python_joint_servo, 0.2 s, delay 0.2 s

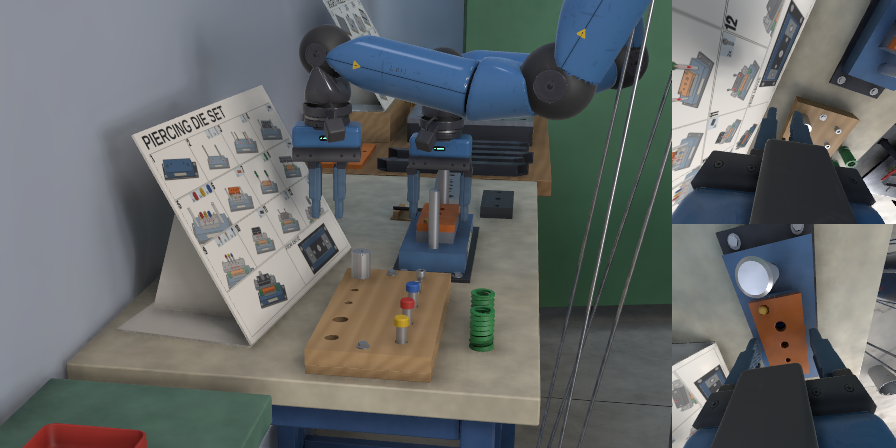R joints -15 -20 116 0 -96 121, 305 -156 70, 1 1 -100, -96 29 -1, 70. L joints -29 20 81 0 -101 -70, 497 -16 121, 0 0 -100, -99 16 0, 22. Torso joints 835. Base. Camera 630 1392 513, -10 -95 -28, -99 10 -1
right.servo_j([-0.257, -0.349, 2.028, 0.003, -1.669, 2.119])
right.gripper.move(0.070)
left.servo_j([-0.506, 0.345, 1.416, 0.004, -1.758, -1.228])
left.gripper.move(0.022)
torso.move(0.835)
base.move(0.000, 0.000, 0.000)

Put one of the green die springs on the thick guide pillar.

right.servo_j([-0.267, -0.354, 2.083, 0.003, -1.720, 2.122])
left.servo_j([-0.506, 0.344, 1.417, 0.004, -1.759, -1.228])
